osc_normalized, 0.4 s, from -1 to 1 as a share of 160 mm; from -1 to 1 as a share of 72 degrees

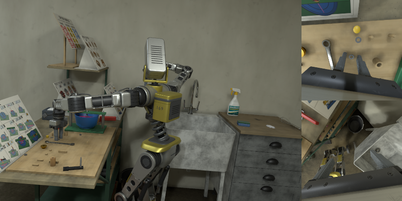R 308 -349 298, 0 0 -100, 0 -100 0, 110. L 432 412 24, 0 0 -100, 31 -95 0, 32. Base. Camera -757 1244 580, 54 -82 -20, -82 -56 9

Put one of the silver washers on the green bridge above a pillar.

[0.000, 0.000, 0.000, 0.000, 0.000, 0.000, -1.00, 0.002, 0.002, -0.008, 0.000, 0.000, -0.003, 1.00, 0.000, 0.000, 0.000]
